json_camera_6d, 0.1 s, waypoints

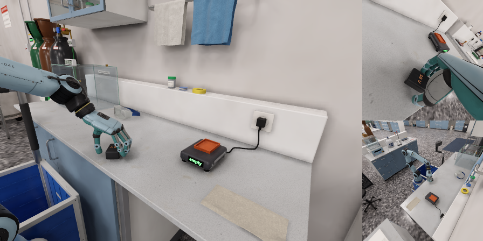R -264 111 663, -5 94 33, 99 0 15, 74, tips 18 10 148, 25 102 149, 5 102 149, -15 102 144, -32 103 131. Camera 366, 5 -94 -33
{"arm": {"position": [-0.264, 0.111, 0.663], "rotation": [-0.137, -0.332, 0.933, 0.989, -0.001, 0.145], "gripper": 0.074, "thumb": [0.018, 0.010, 0.148], "index": [0.025, 0.102, 0.149], "middle": [0.005, 0.102, 0.149], "ring": [-0.015, 0.102, 0.144], "little": [-0.032, 0.103, 0.131]}}

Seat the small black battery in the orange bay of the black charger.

{"arm": {"position": [-0.261, 0.106, 0.678], "rotation": [-0.116, -0.332, 0.936, 0.992, 0.006, 0.126], "gripper": 0.075, "thumb": [0.018, 0.010, 0.148], "index": [0.025, 0.102, 0.149], "middle": [0.005, 0.102, 0.149], "ring": [-0.015, 0.102, 0.144], "little": [-0.033, 0.106, 0.130]}}
